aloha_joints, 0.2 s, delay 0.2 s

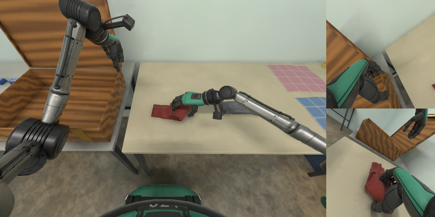R joints 44 50 -54 100 92 -46 -46, 483 -93 807, 7 23 -97, 31 92 24, 66, tips 15 6 124, 21 87 125, 4 87 125, -12 88 122, -27 88 109. L joints 53 21 -22 102 21 -103 27, 584 182 1005, 0 1 -100, -100 -6 0, 51, tips 15 -14 124, 21 -79 125, 4 -80 125, -12 -80 121, -27 -82 109. Torso joints 241. Base. Head 0 45. Camera 135 0 1285, 61 0 -79, 0 -100 0
[0.930, 0.370, -0.379, 1.784, 0.373, -1.800, 0.475, 0.53, 0.015, -0.014, 0.124, 0.021, -0.079, 0.125, 0.004, -0.080, 0.125, -0.012, -0.080, 0.121, -0.027, -0.082, 0.109, 0.768, 0.873, -0.939, 1.744, 1.607, -0.801, -0.802, 0.68, 0.015, 0.006, 0.124, 0.021, 0.087, 0.125, 0.004, 0.087, 0.125, -0.012, 0.088, 0.122, -0.027, 0.088, 0.109, 0.241, 0.000, 0.000, 0.000, 0.001, 0.786]

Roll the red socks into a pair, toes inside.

[0.930, 0.370, -0.379, 1.783, 0.373, -1.800, 0.474, 0.53, 0.015, -0.014, 0.124, 0.021, -0.080, 0.125, 0.004, -0.081, 0.125, -0.013, -0.080, 0.121, -0.027, -0.082, 0.109, 0.777, 0.863, -0.948, 1.738, 1.593, -0.811, -0.785, 0.53, 0.015, 0.013, 0.124, 0.021, 0.081, 0.125, 0.004, 0.076, 0.125, -0.012, 0.077, 0.122, -0.028, 0.079, 0.109, 0.241, 0.000, 0.000, 0.000, 0.002, 0.786]
